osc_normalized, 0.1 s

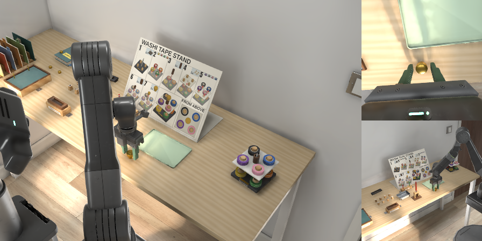R 413 266 23, 0 0 -100, 0 -100 0, 46. Base. Camera -324 -536 1126, 60 46 -66, 61 -79 1

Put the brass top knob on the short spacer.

[0.000, 0.000, 0.000, -0.004, 0.005, 0.000, 0.61, 0.000, 0.000, 0.000]
